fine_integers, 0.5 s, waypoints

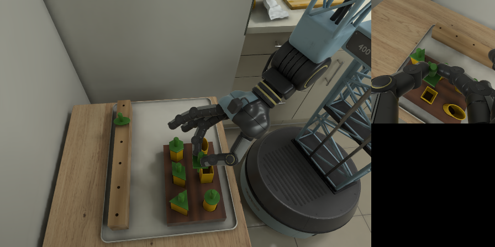R 688 19 214, 76 9 -65, 17 -98 5, 8, tips 0 -17 175, 30 94 176, 0 14 177, -30 94 177. Camera 844 246 709, -25 -53 -81, -92 40 2
68781,1883,21414,-28180,-2757,-13087,790,0,-1707,17504,3034,9395,17595,0,1413,17713,-3034,9418,17670

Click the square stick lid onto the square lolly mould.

65791,1340,18069,-28032,-2975,-12984,0,0,244,16613,3034,9403,17588,0,-1483,16209,-3034,9410,17676
